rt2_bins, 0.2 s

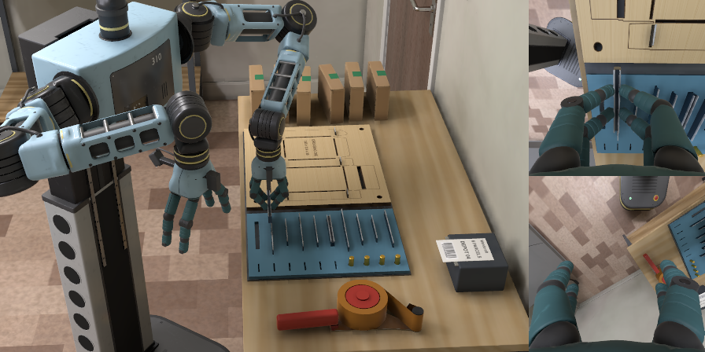R 438 -255 1168, 0 0 -100, 0 100 0, 112, tips 19 -66 131, 19 66 131, -19 66 131, -19 -66 131. L 299 203 870, 0 0 -100, 83 56 0, 2, tips 19 9 129, 19 -9 130, -19 -10 130, -19 9 130. Base. Camera 1151 -1137 2056, -44 69 -57, 85 53 -2

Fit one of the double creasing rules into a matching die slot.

0 128 129 128 128 128 128 0 128 128 128 128 128 128 128 128 128 128 128 128 112 163 128 128 128 128 255 128 128 128 128 128 128 128 128 128 128 128 128 128 128 128
